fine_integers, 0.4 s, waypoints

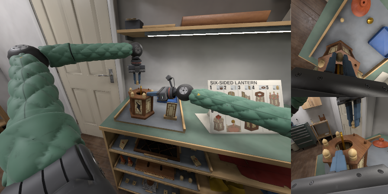R 529 445 176, -30 92 -23, 95 31 0, 0. L 562 593 214, 0 -1 -100, 82 -57 0, 19. Base. Camera 123 70 420, 64 64 -43, 71 -71 0
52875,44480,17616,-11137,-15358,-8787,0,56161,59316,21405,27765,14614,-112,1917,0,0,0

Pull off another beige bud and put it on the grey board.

52879,44606,16665,-11299,-15572,-8620,0,56882,63908,17365,25309,18557,18,18,-2,-7,1
